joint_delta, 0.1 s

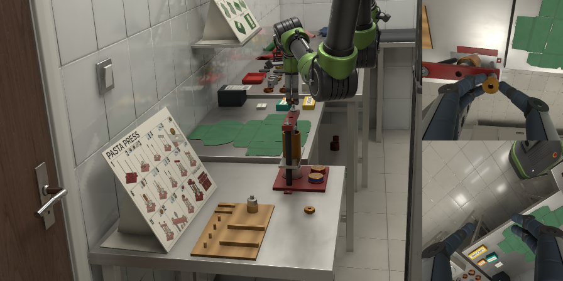R joints 88 9 117 -20 -91 -154, 62 -678 1110, 0 0 -100, 51 86 0, 64, tips 0 -41 145, 12 40 147, -12 40 147. L joints -64 15 95 17 -73 155, 285 -272 1029, 0 0 -100, 1 -100 0, 19, tips 0 17 144, 12 -18 147, -12 -19 146. Torso joints 787. Base. Camera 37 1556 1522, 26 -91 -32, -96 -26 -7

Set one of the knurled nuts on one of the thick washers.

R500500500500500500501t500500500i500501500m500501500 L500497487502515495485t500473486i500526488m500523490 B500500500
